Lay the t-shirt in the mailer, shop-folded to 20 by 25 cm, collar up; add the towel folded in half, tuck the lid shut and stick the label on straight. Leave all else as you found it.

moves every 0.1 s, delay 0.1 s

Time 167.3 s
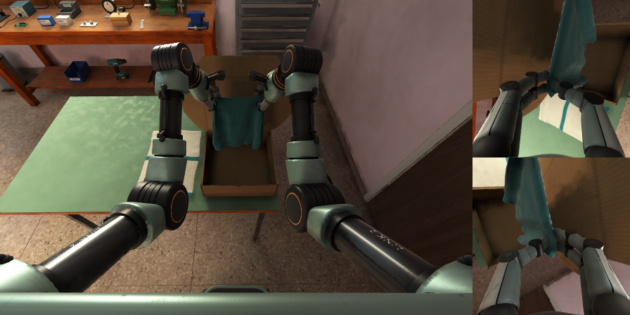C554 R518613390470583548518456588001t500491643i512510645m488510645e539603292 L482613391531583546515544411000t500507642i512490646m488489646e459602293 E500554

hold
hold
hold
hold
hold
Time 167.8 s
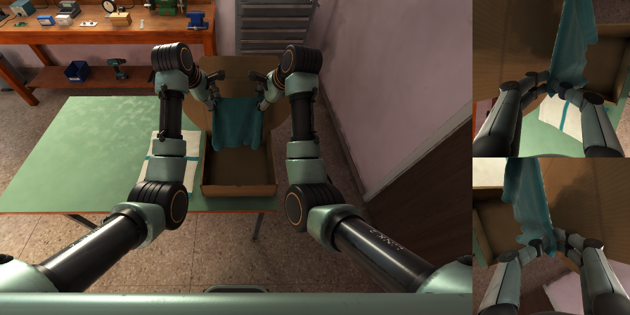C554 R519613390470583548517456588001t500491643i512510645m488510645e540603292 L482613391531583546515544411000t500507642i512490646m488489646e460602293 E500554

hold
hold
hold
hold
hold
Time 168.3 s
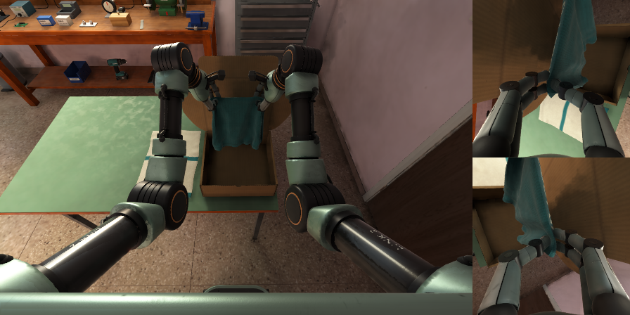C554 R519613390470583548517456588001t500491643i512510645m488510645e540603292 L482613391531583546515544411000t500507642i512490646m488489646e460602294 E500554

hold
hold
hold
hold
hold
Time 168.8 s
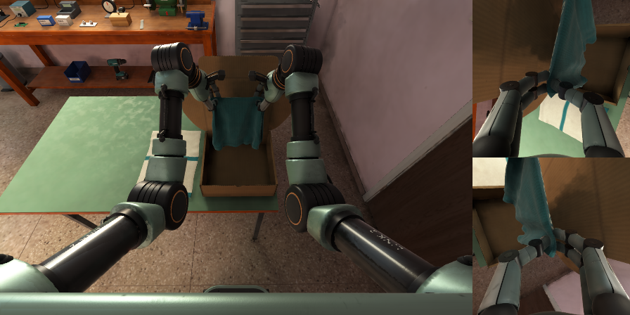C554 R518613390470583548517456588001t500491643i512510645m488510645e540603293 L482613391531583546515544411000t500507642i512490646m488489646e460602294 E500554

hold
hold
R501495503502501500500 L500495503502499499500
R501492508505501500500 L501492508504498499500
R501491511505501500500 L501491510505497499500
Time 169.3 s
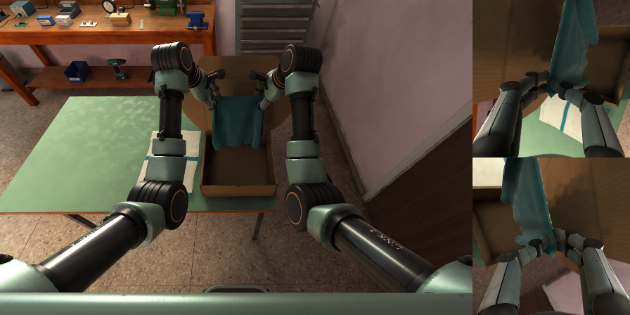C554 R519612392471582550518454587001t500491643i512510645m488510645e540603293 L482612392531582548516545412000t500507642i512490646m488489646e460602294 E500554

R501491511505502500500 L501491510506498499500
R501491510506502500500 L501491510506498498500
R501491510506501501500 L500491510506497498500
R501491510505501501500 L500491510505497499500
R501491510505502500500 L501491510505498499500
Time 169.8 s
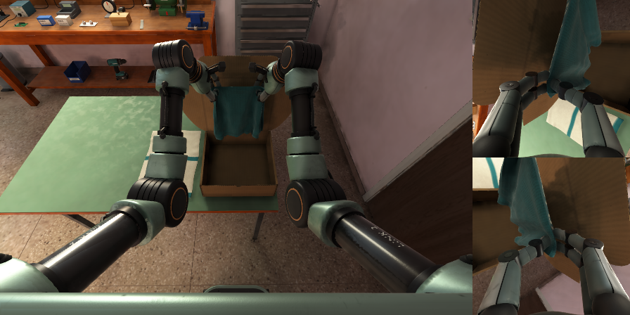C554 R519608398471577557520446582001t500491642i512510645m488510645e540601294 L483608398531577556521553417000t500507641i512490646m488489646e460601295 E500554

R501491510505502500500 L501491510505498498500i500522488
R501491510506502500500 L500491510506497498500
R501491510506502500500 L500491510506497499500
R501491510505501501500 L500492509505497499500
R501491510505501501500 L501491509505497498500
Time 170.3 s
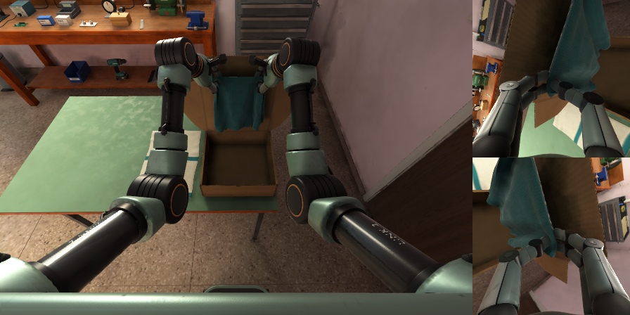C554 R519604405474571566523439576001t500492642i512510645m488510645e540600296 L483604405530570565525560424000t500507641i512490646m488489646e460599296 E500554

R502492510505502500500 L501491510505498498500
R501491510506502500500 L500491510505498499500
R500491509506501500500 L500492509505497499500
R500494505503501500500 L500495504
L500497500
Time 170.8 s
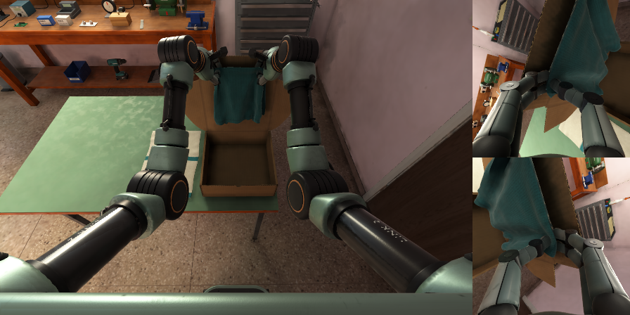C554 R520599411475564573526432568001t500492642i512510645m488510646e541598297 L484599411528563572531566431000t500506641i512490646m488489646e460598297 E500554

L500498499501500500500
hold
hold
hold
hold
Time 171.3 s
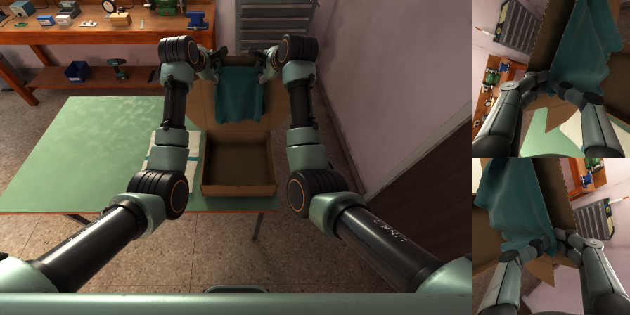C554 R520599412475563573526432568001t500492642i512510645m488510646e540597297 L484599411528562573531566432000t500506641i512490646m488489646e460598297 E500554

hold
R501500498 L499499498
R501503498e502503501 L499503498e498503501
R500509499e502509502 L500509498e499509502
R500515499e501515502 L500515498e499515502
R500519499e501519501 L500520499e499519501
R500524499e502522500 L499524499e498521500
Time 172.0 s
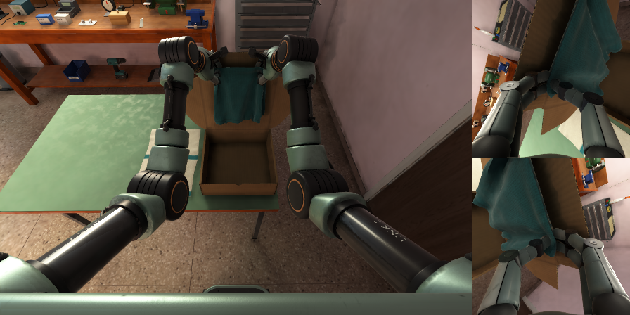C554 R520599412475564573526432568001t500492642i512510645m488510646e541597298 L484599411528562573531566432000t500506641i512490646m488489646e460598297 E500554

R500525498e502522500 L499525499e498522500
R501521498e502521501 L500521498e499520501
R501519498e502520501 L500520498e499520501
R501519498e501520502 L500520498e499520501
R500519499e501519502 L500519498e498519502
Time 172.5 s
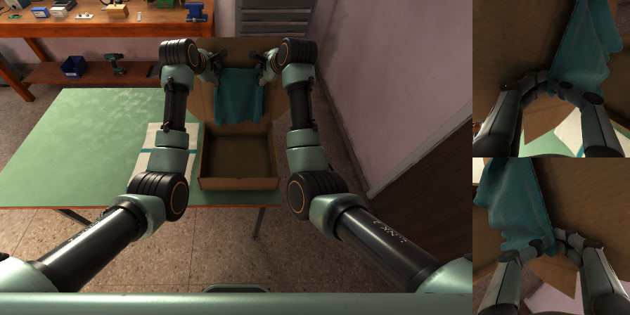C554 R520601412475563573526432568001t500492642i512510645m488510646e541598297 L484601411528562573531566432000t500506641i512490646m488489646e460598297 E500554

R500520499e501519502 L499519498e499519502
R500519499e501519501 L499519499e498519502
R500519498e501520501 L500519499e498519502
R500520498e501520501 L500520499e499520501
R500519499e501519501 L500519498e499519501
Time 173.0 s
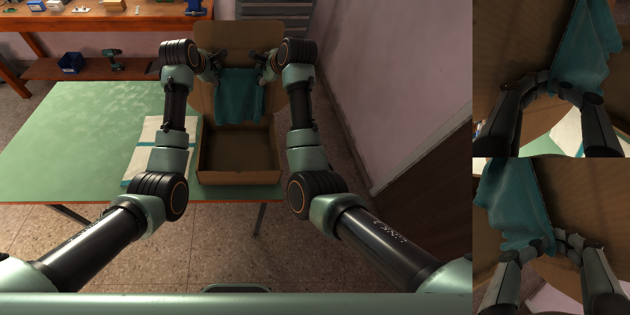C554 R520601412475563573526432568001t500492642i512510645m488510646e541598297 L484601411528562573531566432000t500506641i512490646m488489646e460598297 E500554

R500518499e501518502 L500518498e499519501
R501519498e502519501 L500519498e499519502
R501518498e502519501 L499518499e498519502
R500516499e501518502 L499516499e498518502
R500512499e501516503 L500512499e499516503
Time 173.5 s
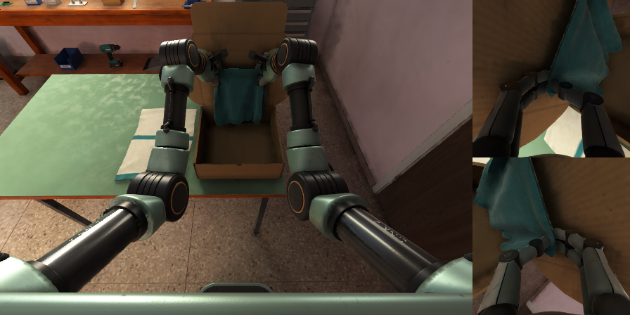C554 R520601412475564573526432568001t500492642i512510645m488510646e541598297 L484601411528562573531566432000t500506641i512490646m488489646e460598297 E500554

R500506499e501509503 L500506499e499509503
hold
R500498498
hold
hold
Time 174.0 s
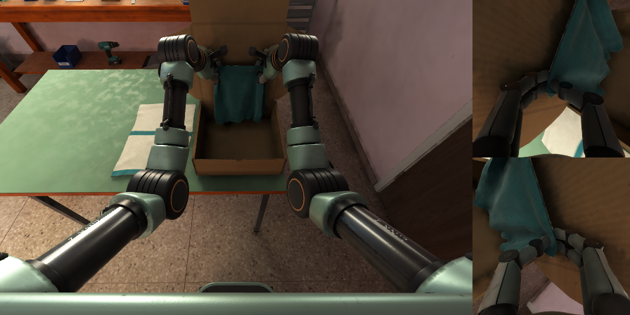C554 R520599412475563573526432568001t500492642i512510645m488510646e540597298 L484599411528562573531566432000t500506641i512490646m488489646e460597297 E500554

hold
hold
hold
R501503498 L499502498
R501507498 L499506497
R500508498499499500500 L500509497499500500500
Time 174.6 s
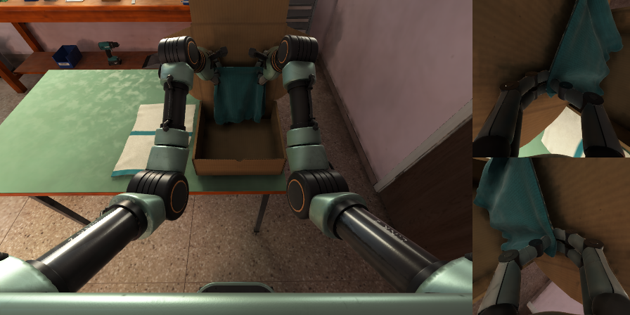C554 R520600412475564573526432568001t500492642i512510645m488510646e541598298 L484600411528562573531566432000t500506641i512490646m488489646e460598297 E500554

R500507498 L500508498498501500500
R501508497499499500500 L500508497
R500509496498499500500 L499508496498501500500
R500508493496499500500 L500508494497501500500
R500507491495498500500 L500506491496502500500
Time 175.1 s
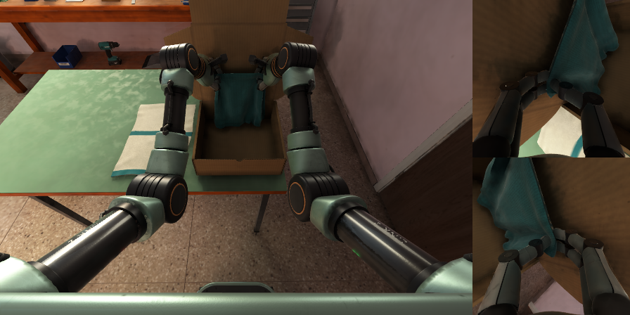C554 R520605411474566571525434571001t500492642i512510645m488510646e541599297 L484605410529565570530564429000t500506641i512490646m488489646e460599296 E500554

R501506488494498500500 L500506488494503499500
R501506486493497500500 L499507486492503499500
R500507485492497500500 L499507484492503500500
R500508485492497500500 L499507484492504500500
R500508485492497500500 L499508485492504500500
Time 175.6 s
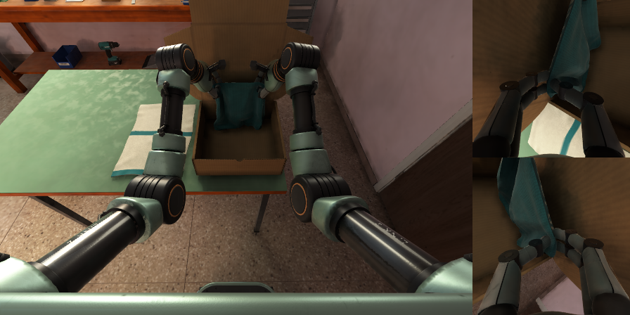C554 R520610404471574560522444580001t500492642i512510645m488510645e542600296 L484610403534573560526554420000t500506641i512490646m488489646e458600296 E500554

R500509486492497500500 L500509486492503501500
R501510486492497499500 L500510486492503501500
R501511486492496499500 L500511486492504501500
R501511486492496500500 L500511486492504502500
R500511486492497500500 L500511486492504502500
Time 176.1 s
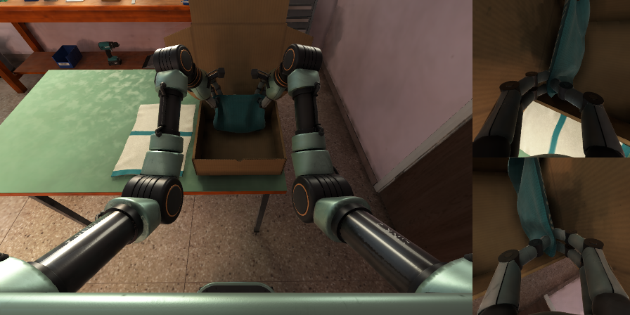C554 R520616396468583547516456589001t500491643i512510645m488510645e543600296 L484616396536581546519542411000t500507641i512490646m488490646e457600296 E500554

R500512486492497499500 L500512486492503502500
R500512486492497499500 L500512486492503502500
R500512487492497499500 L501512486492503503500
R500512487492497499500 L500511487492503503500
R501512486491497499500 L500512487492503502500
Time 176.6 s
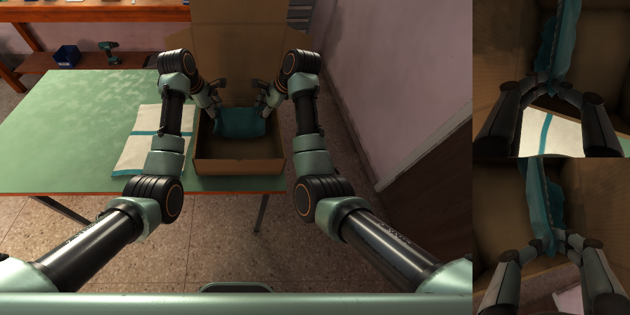C554 R520624389467589532510470595001t500491643i512509645m488510645e545600296 L484623388534589531512528405000t500507642i512490646m488490646e457600296 E500554

R501512486491497499500 L500512487492503502500i500522489
R500511487492497499500 L500512486492503502500
R500511487492497499500 L500511487492503502500
R500511488492497499500 L500511487492503502500
R500511488493497499500 L500510488492503501500t500478487
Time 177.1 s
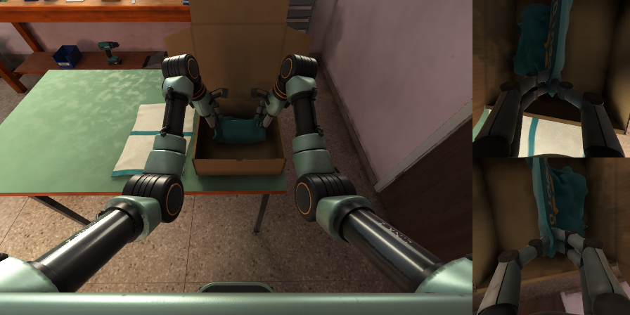C554 R520630383468593517505484599001t500491643i512509645m488510645e545600297 L484630382532593517506516401000t500507642i512491646m488490646e457600296 E500554

R500510488493497499500t500524486 L500510488492503501500
R500511487492497499500 L500510487492503501500
R500510488492498499500 L500511487492502501500
R501511488492498499500 L500511488493502501500
R501510488492497499500 L500510488493502501500
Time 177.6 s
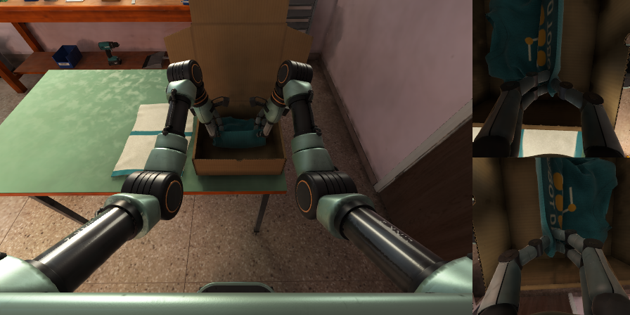C554 R520637376469595502500498600001t500491643i512509645m488509645e545599298 L484636375531595501501501400000t500507642i512491646m488490646e457599297 E500554

R500510488493497499500 L500510488493503501500
R500510489493498499500 L500510489493503501500
R500510488493498499500 L499510489492502501500
R500510489493498499500 L499510489492502501500
R500510489493498499500 L500509489493502501500
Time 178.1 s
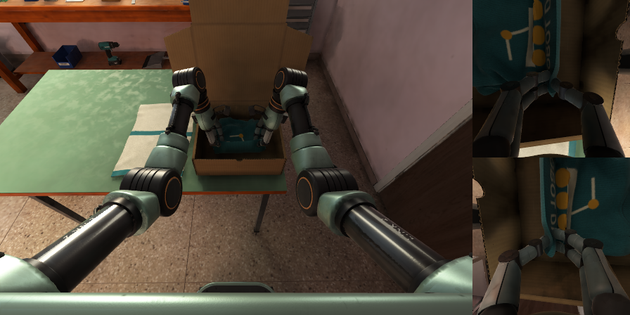C554 R520643370471595487496512599001t500491643i512509644m488509645e546598299 L484643369529595486497487401000t500507642i512491646m488490645e457597299 E500554

R500510489492497499500 L500510488493502500500
R500509489493497499500 L500509489493502500500
R500505493496499499500 L499505493
R500501496
Lm500520490
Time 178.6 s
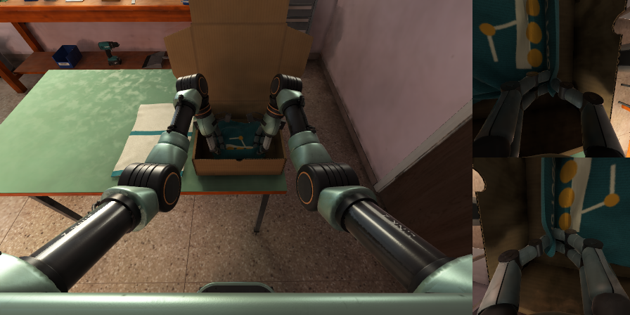C554 R520648365473593475492524597001t500491643i512508644m488509645e545595300 L484648364527593474493475403000t500507642i512491646m488491645e456595300 E500554

L500499498
hold
hold
L500499498
hold
L500499498
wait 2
R501501496497499500500 L500501496497501500500
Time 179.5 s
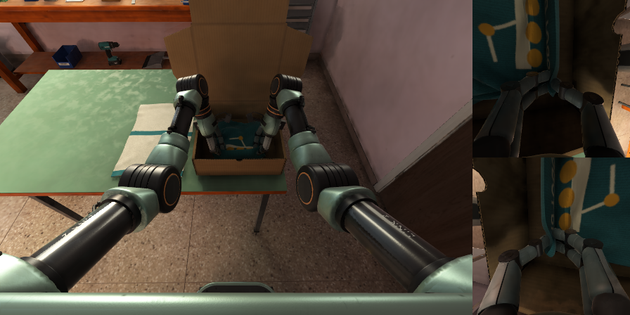C554 R520648365473593475493524597001t500491643i512508644m488509645e545595300 L484648364527593474493475403000t500507642i512491646m488491645e457596300 E500554

R501502493494498500500 L500502493494502500500
R500502493494498500500 L500502493494502500500
R500502493495499500500 L499502493495501500500
R500503493496499500500 L499503493495501500500
R500502493496499500500 L500502493496501500500
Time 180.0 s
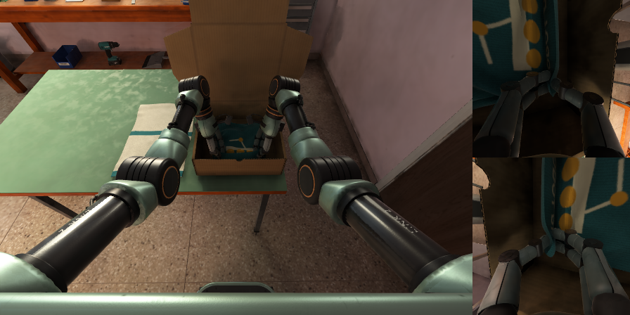C554 R520650362474591466490532594001t500491643i512508644m488509645e546592303 L485649361526590466491467406000t500507642i512492646m488491645e456592302 E500554

R500503494496499500500t500525485 L500502494497501500500
R501503495497499500500 L500503494497501500500
R500503495498499500500 L499503495497501500500
R500503495498499500500 L499503496498501500500t500477486
R500502495498499500500 L500503496498501500500
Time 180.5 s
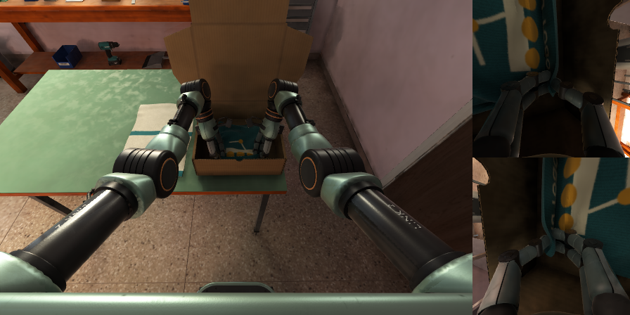C554 R520652360475588460489538592001t500490643i512508644m488509645e546588305 L485652359526588459489461409000t500508642i512492645m488491645e456588305 E500554

R501502496 L500502496i500521489
R501502496499500500500 L499501496
hold
hold
hold
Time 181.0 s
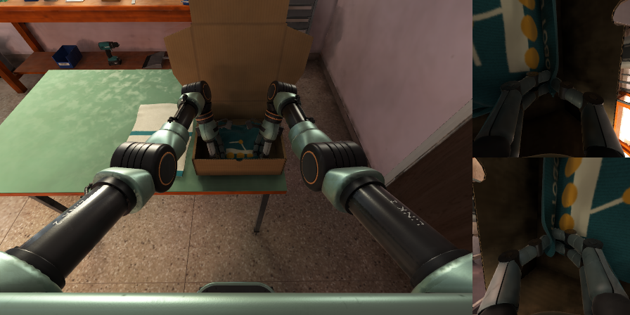C554 R520653360475587458488540591001t500490643i512508644m488509645e546586307 L485653359525587458489459409000t500508642i512492645m488491645e455586306 E500554

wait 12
Rt500524486i500483492m500480491
R500499498t500519490i500487495m500485494 Lt500481490i500517492m500516493
Rt500515493i500490497m500488496 L500500498t500494497i500506497m500505497
R500499498t500511495i500493498m500491497 Lt500507502i500494501m500494501
Rt500502499i500500499m500499500 Lt500510503i500492501m500492501
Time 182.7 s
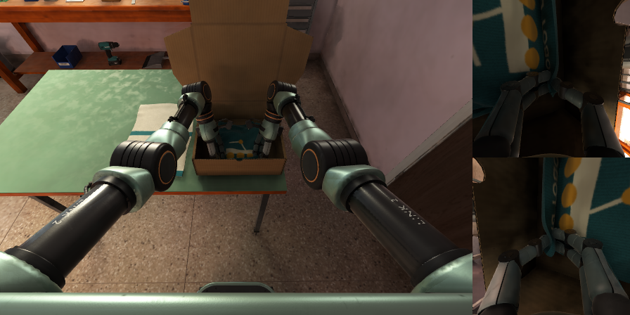C554 R520654360475587458488540591002t500490644i512509645m488509645e546585307 L485653359525587458489459409001t500509643i512491646m488491645e456585307 E500554

Rt500495501i500506501m500506501 L499499498t500510503i500491501m500491502
Rt500493501i500508501m500508501 Lt500508502i500494501m500492502
Rt500493501i500508501m500508501 Lt500503501i500498500m500493502
Rt500494501i500505501m500508502 Lt500502500i500498500m500491502
Ri500504501m500510502 Li500498500m500490502
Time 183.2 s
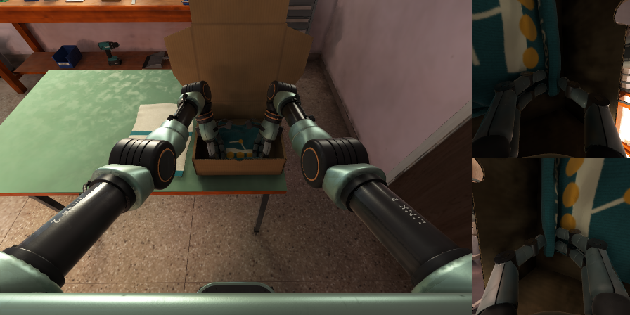C554 R520654360475587458488540591014t500483645i512515646m488513645e546584308 L484653359525587457489459409019t500520646i512483647m488485646e455584307 E500554

Rt500498500m500511502 L500499498t500500499m500490502
R500499499m500511502 Lm500491502
Rt500499500i500502500m500511502 Lt500501500i500499500m500490502
Rm500511502 Lt500501500i500499500
Rm500510502 Lm500490502
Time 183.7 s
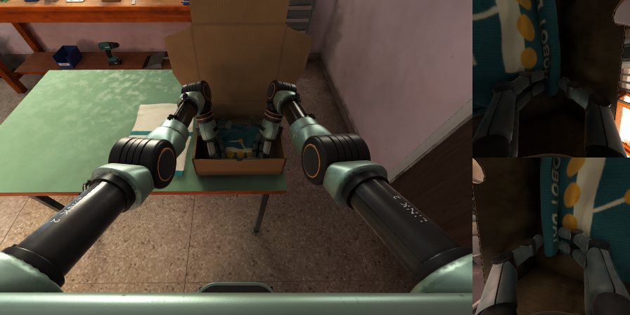C554 R520653361475587458488540591022t500479646i512519647m488518646e546582309 L484653359525587458489459409022t500520645i512481647m488482646e455584308 E500554

R500498497m500510502 L500498498
R500497497m500510502 L500496498
R500494497502500500500 L500494498502500500500
R500490497m500507502 L500490497503499500500m500493501
R500487496503501501500 L500487496503499500500m500496501
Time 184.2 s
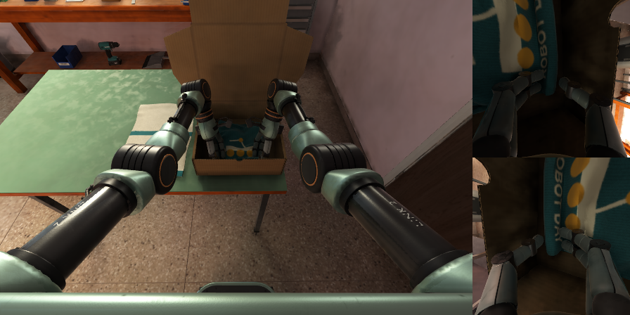C554 R520652360475588460488539592027t500479646i512520647m488525647e546586306 L484651359525588459489461409026t500521646i512480647m488475648e456587306 E500554

R500485497503501501500m500501501 L500486497502500499500m500499500
R500491496m500494499 L500490497501500500500m500505499
R500496498m500493499 Lm500507499
Rm500493499
Lm500504499
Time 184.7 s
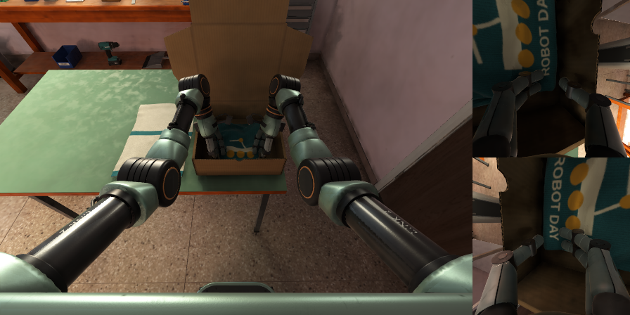C554 R520647360474589462489536593026t500479646i512520647m488524647e546593302 L484647359526589462490463407026t500521646i512480647m488476647e457593302 E500554

hold
hold
R501498498
R501498497
hold
hold
